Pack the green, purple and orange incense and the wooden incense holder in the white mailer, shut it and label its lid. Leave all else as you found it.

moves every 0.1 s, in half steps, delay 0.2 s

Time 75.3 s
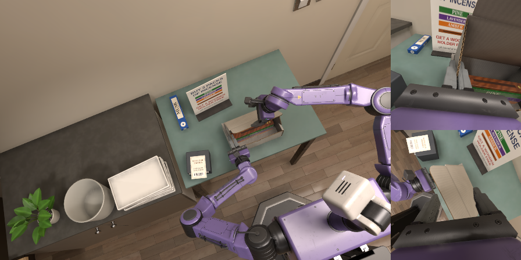C569 R511795365461592503487491599076e615748350 L486843357466521591594500535007e447800254

R492546539501466488500
hold
hold
hold
hold
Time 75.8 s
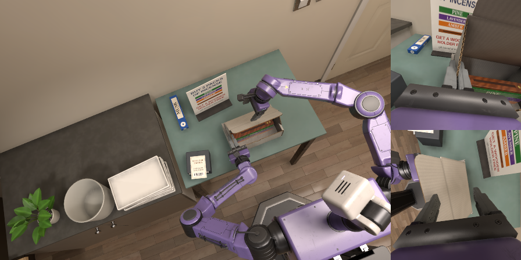C569 R509803372469595495465494594076e607751350 L486843357466521591594500535007e447800254

hold
R504510483504502502500
R512520464508502503500
R517532450513502505500
R519540450517500506500
R515550456521500506500
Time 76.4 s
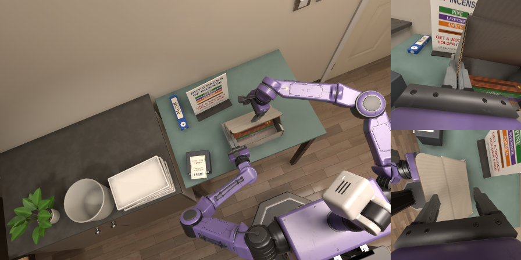C569 R510805369468595498466490594076e611751351 L486843357466521591594500535007e447800254

R512560462521500508500
R509570475519500506500
R505574489513498505500
R498574504
R496572517
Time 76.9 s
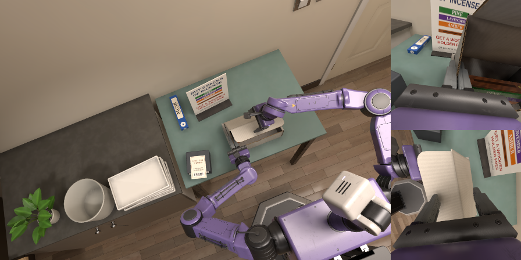C569 R513814361463592511468476592075e616753352 L486843356466520592594500535007e447800254

R494560521496500498500
R494550521489500495500
R492538523483500494500
R492532523479500492500
R492530523473500489500
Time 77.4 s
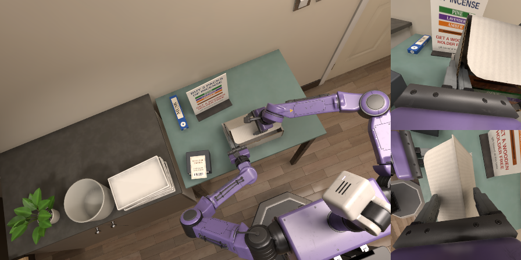C569 R512826364463593509467478592076e614760353 L486843357466521592594499535007e447800254

R494530521466500488500
R494528519462500486500 L498500500500500500500
R494526517462500488500
R495518513473500491500
L500500500500500498510
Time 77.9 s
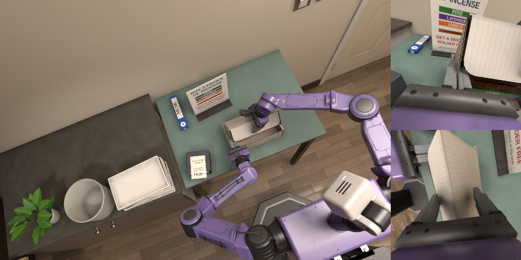C569 R511831367471595489466500594076e605766352 L486843357466522591594500535007e447800254

R498506504494500499500
hold
hold
L502500496
L512494466e496502478
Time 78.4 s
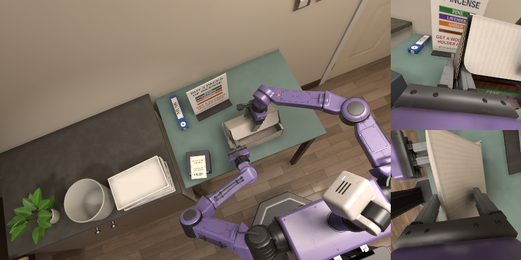C569 R510833368474595480466510594076e602767351 L486843356466522591594499535017e447800254

L525486431e492500463
L532480406498502504500e489496451
L531480398497504510500e486492445
L516492406494508523500
R500504500502500500500 L499506414492512533517
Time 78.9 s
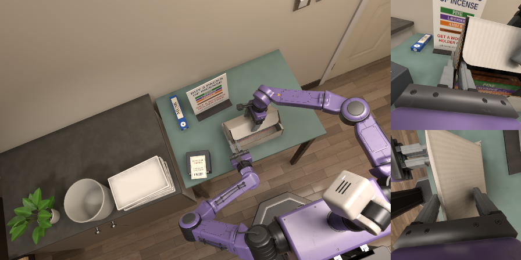C569 R510833368474595480466510594076e602767351 L489841346466522591594500535017e445799247

R502508498506500501500 L482518424491514543500
R501514494513500505500 L472524431489516547500
R503518490517500506500 L467526435491516549500
R505520487517500506500 L463524440491516549500
R505520489517500506500 L459522442493516549500
